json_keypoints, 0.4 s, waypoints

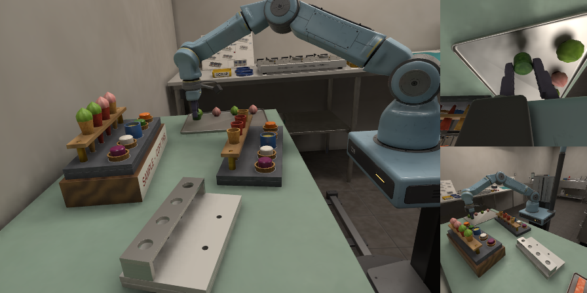R 677 -229 903, 0 1 -100, 0 -100 -1, 29. Base. Camera 529 814 1186, 6 -93 -37, -100 -4 -8
{"arm": {"points": [677.6, -229.4, 1023.3, 677.0, -203.8, 903.5, 677.1, -253.2, 903.1]}, "base": [0.0, 0.0, 0.000]}

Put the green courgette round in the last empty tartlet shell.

{"arm": {"points": [590.0, -134.3, 1114.2, 591.6, -110.5, 994.3, 588.9, -157.1, 994.1]}}
